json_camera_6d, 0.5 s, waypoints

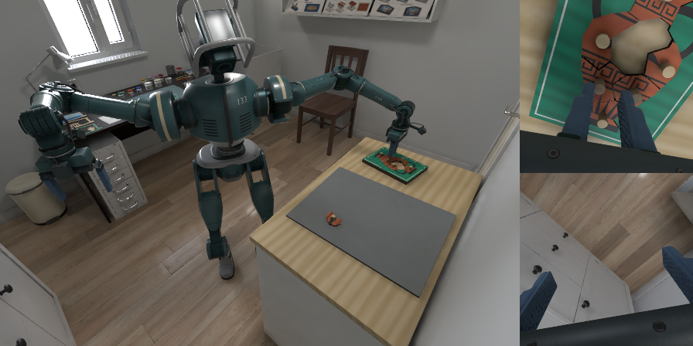R -480 50 702, 5 79 61, 97 -19 16, 110. L 609 -95 1175, 5 79 61, -70 47 -54, 25. Base. Camera 732, -5 -79 -61
{"right": {"position": [-0.480, 0.050, 0.702], "rotation": [-0.245, -0.585, 0.773, 0.968, -0.190, 0.163], "gripper": 0.110}, "left": {"position": [0.609, -0.095, 1.175], "rotation": [0.716, 0.398, -0.574, -0.696, 0.470, -0.543], "gripper": 0.025}, "base": [0.000, 0.000, 0.000]}

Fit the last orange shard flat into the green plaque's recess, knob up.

{"right": {"position": [-0.480, 0.050, 0.702], "rotation": [-0.245, -0.585, 0.773, 0.968, -0.190, 0.163], "gripper": 0.110}, "left": {"position": [0.470, -0.009, 1.062], "rotation": [0.601, 0.465, -0.650, -0.797, 0.400, -0.452], "gripper": 0.025}, "base": [0.000, 0.000, 0.000]}
